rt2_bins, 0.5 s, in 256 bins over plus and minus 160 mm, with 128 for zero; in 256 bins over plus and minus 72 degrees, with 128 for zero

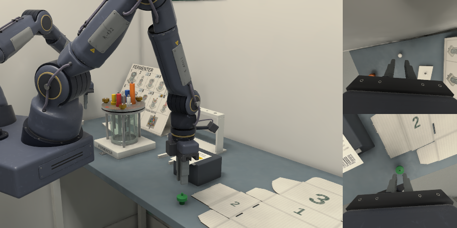R 219 -471 841, 0 0 -100, -63 -78 0, 16. L 639 299 851, 6 10 -99, 81 -58 -1, 26. Base. Camera -599 -899 1290, 84 47 -27, 49 -87 0

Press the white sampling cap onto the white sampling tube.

0 128 128 128 128 128 128 218 130 130 112 128 128 135 195 128 128 128
